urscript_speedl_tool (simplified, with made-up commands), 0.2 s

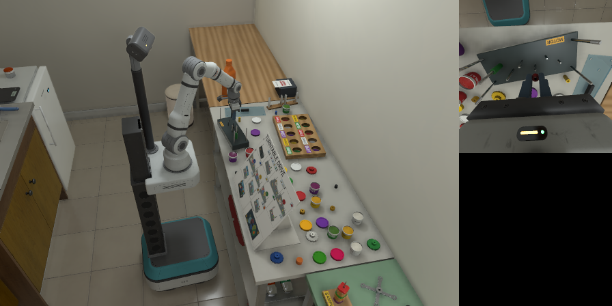R 41 1330 1797, 1 100 1, -24 -1 97, 14. Base. Camera 1462, 1 67 74, 100 -1 0

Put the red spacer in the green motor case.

speedl(in_tool([0.000, 0.000, 0.016, 0.00, 0.00, 0.00]), a=5)
rq_move(232)
set_base([0.000, 0.000, 0.00])
